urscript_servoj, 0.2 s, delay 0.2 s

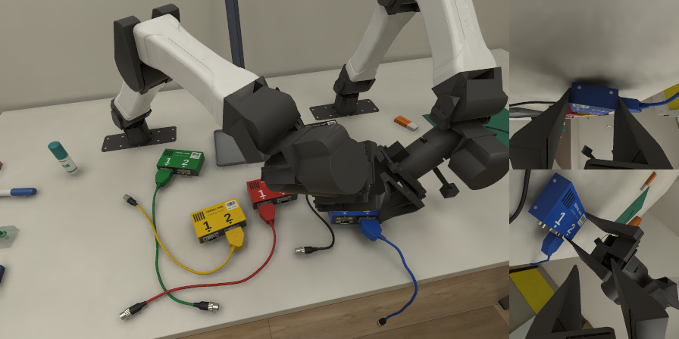R joints 36 47 55 38 40 -5, 431 125 121, -12 86 -49, -82 20 54, 44. L joints 0 21 105 52 47 -106, 426 211 26, 1 -68 -73, 95 -21 22, 60. Camera 706 -84 499, -67 11 -73, 19 98 -3
servoj([0.6240, 0.8178, 0.9646, 0.6686, 0.6954, -0.0833]) # right
rq_move(105) # right
servoj([0.0078, 0.3739, 1.8365, 0.9068, 0.8164, -1.8569]) # left
rq_move(53) # left

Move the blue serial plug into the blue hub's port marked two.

rq_move(106) # right
servoj([0.0230, 0.5407, 1.5987, 1.1525, 0.8511, -1.8281]) # left
rq_move(2) # left
